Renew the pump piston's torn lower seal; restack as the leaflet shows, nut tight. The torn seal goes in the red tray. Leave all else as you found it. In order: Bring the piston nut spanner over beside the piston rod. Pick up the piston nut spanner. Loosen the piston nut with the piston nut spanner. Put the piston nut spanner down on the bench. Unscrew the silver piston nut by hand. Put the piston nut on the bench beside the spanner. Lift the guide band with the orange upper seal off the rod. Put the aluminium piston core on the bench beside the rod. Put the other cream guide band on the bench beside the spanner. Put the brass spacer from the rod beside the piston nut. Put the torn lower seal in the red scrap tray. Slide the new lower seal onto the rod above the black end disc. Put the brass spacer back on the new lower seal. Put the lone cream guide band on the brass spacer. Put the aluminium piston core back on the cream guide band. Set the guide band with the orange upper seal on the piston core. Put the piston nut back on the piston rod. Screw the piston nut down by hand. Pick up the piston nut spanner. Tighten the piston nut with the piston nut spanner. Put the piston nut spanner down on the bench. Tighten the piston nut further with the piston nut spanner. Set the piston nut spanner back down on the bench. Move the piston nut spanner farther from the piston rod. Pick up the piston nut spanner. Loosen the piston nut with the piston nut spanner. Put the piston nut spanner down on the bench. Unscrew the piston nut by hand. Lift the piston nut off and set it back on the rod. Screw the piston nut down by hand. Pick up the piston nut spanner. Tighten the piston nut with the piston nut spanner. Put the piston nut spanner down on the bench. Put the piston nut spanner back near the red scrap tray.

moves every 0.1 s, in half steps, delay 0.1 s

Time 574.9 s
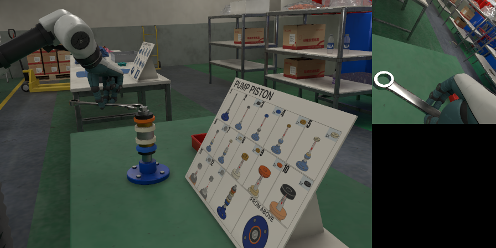C517 R442551483502600505536495593014t515531624i524560626m505561625r490543556l478542551e360524439

R510494492
R506496493
R503496497500500500500
hold
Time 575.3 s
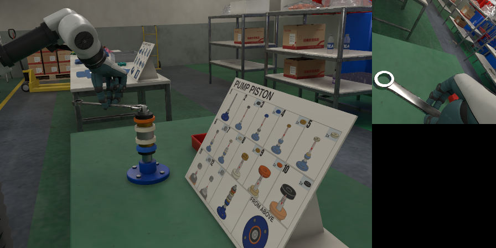C517 R445551481502600505536495593014t515531624i524560626m505561625r490543556l478542551e362523440

hold
hold
R501496497t503529488i497484493m500487493
R506496493498500501500t503530487i497483493m500486493
R510496494498502501500
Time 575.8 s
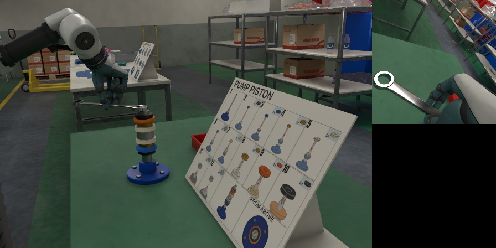C517 R446552480501600505536495593014t515531624i524560626m506561625r490543556l478542551e362523440

R512496497498506501500
R514496509498516501500
R512496519498526501500
R511494522497528499500
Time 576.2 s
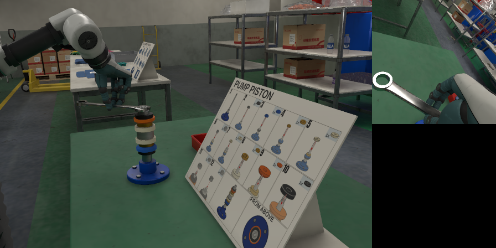C517 R448552480500600503543497590014t515531624i524559625m507560625r490543556l478542551e364523442

R510494520497522499500
R510494513499514498500i497486495m499488494
R506494510500506500500
hold
